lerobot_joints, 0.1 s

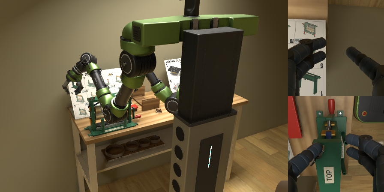R joints -40 26 116 -22 -109 -158, 481 68 237, -4 0 -100, -100 -9 4, 36, tips 0 -31 146, 12 22 146, -12 23 147. L joints 10 26 110 -43 -102 -117, 609 401 231, 32 11 -94, 0 99 12, 30, tips 0 24 146, 12 -23 147, -12 -23 147. Torso joints 611. Base. Camera -869 689 840, 81 -43 -40, -46 -89 1
{"right_j1.pos": -40.0, "right_j2.pos": 26.4, "right_j3.pos": 116.3, "right_j4.pos": -21.7, "right_j5.pos": -108.7, "right_j6.pos": -158.2, "right_grip.pos": 29, "right_thumb_x.pos": 0.0, "right_thumb_y.pos": -30.6, "right_thumb_z.pos": 146.4, "right_index_x.pos": 11.5, "right_index_y.pos": 22.4, "right_index_z.pos": 146.3, "right_middle_x.pos": -11.5, "right_middle_y.pos": 23.1, "right_middle_z.pos": 146.7, "left_j1.pos": 10.4, "left_j2.pos": 26.0, "left_j3.pos": 110.4, "left_j4.pos": -43.2, "left_j5.pos": -102.2, "left_j6.pos": -117.3, "left_grip.pos": 23, "left_thumb_x.pos": 0.0, "left_thumb_y.pos": 23.8, "left_thumb_z.pos": 145.7, "left_index_x.pos": 11.5, "left_index_y.pos": -22.9, "left_index_z.pos": 146.6, "left_middle_x.pos": -11.5, "left_middle_y.pos": -22.7, "left_middle_z.pos": 146.7, "t1.pos": 611.5, "forward.pos": 0.0, "left.pos": 0.0, "turn_left.pos": 0.0}

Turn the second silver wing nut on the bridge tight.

{"right_j1.pos": -42.7, "right_j2.pos": 27.5, "right_j3.pos": 114.3, "right_j4.pos": -23.1, "right_j5.pos": -108.7, "right_j6.pos": -156.4, "right_grip.pos": 24, "right_thumb_x.pos": 0.0, "right_thumb_y.pos": -23.6, "right_thumb_z.pos": 145.4, "right_index_x.pos": 11.5, "right_index_y.pos": 22.2, "right_index_z.pos": 146.2, "right_middle_x.pos": -11.5, "right_middle_y.pos": 22.9, "right_middle_z.pos": 146.0, "left_j1.pos": 10.6, "left_j2.pos": 26.0, "left_j3.pos": 110.3, "left_j4.pos": -43.0, "left_j5.pos": -102.1, "left_j6.pos": -117.3, "left_grip.pos": 23, "left_thumb_x.pos": 0.0, "left_thumb_y.pos": 23.8, "left_thumb_z.pos": 145.8, "left_index_x.pos": 11.5, "left_index_y.pos": -23.3, "left_index_z.pos": 146.5, "left_middle_x.pos": -11.5, "left_middle_y.pos": -22.3, "left_middle_z.pos": 146.6, "t1.pos": 611.5, "forward.pos": 0.0, "left.pos": -0.3, "turn_left.pos": -0.1}
